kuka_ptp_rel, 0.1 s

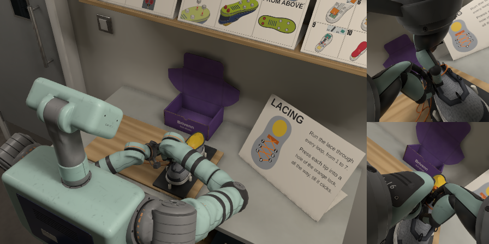R joints 57 23 -65 92 52 -92 112, 494 18 97, 0 17 -99, 100 -7 -1, 3, tips 15 28 90, 15 51 92, 5 37 62. L joints 18 14 -32 104 12 -61 65, 496 34 95, 34 -36 -87, -93 1 -37, 0, tips 15 -34 91, 16 -44 92, 6 -38 53. Torso joints 359. Base. Camera -366 -492 1150, 66 37 -65, 49 -87 0

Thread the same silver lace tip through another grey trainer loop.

R: PTP_REL {A1 1.49, A2 -0.82, A3 -1.26, A4 -1.09, A5 1.59, A6 -2.33, A7 0.74}
R: GRIP(3.5)
L: PTP_REL {A1 -0.27, A2 0.80, A3 0.30, A4 -0.22, A5 1.19, A6 2.65, A7 0.03}
